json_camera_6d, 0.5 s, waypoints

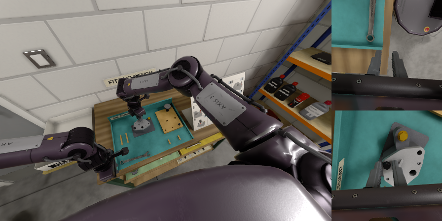R -171 50 719, 0 61 79, 74 53 -41, 20. L -240 280 531, 0 61 79, 37 74 -56, 20. Base. Camera 1490, 0 -61 -79
{"right": {"position": [-0.171, 0.050, 0.719], "rotation": [0.668, -0.589, 0.454, 0.744, 0.528, -0.409], "gripper": 0.020}, "left": {"position": [-0.240, 0.280, 0.531], "rotation": [0.929, -0.293, 0.226, 0.370, 0.738, -0.564], "gripper": 0.020}, "base": [0.000, 0.000, 0.000]}

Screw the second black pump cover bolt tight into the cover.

{"right": {"position": [-0.172, 0.050, 0.718], "rotation": [0.669, -0.588, 0.454, 0.743, 0.529, -0.410], "gripper": 0.003}, "left": {"position": [-0.240, 0.280, 0.531], "rotation": [0.929, -0.292, 0.227, 0.370, 0.738, -0.564], "gripper": 0.020}, "base": [0.000, 0.000, 0.000]}
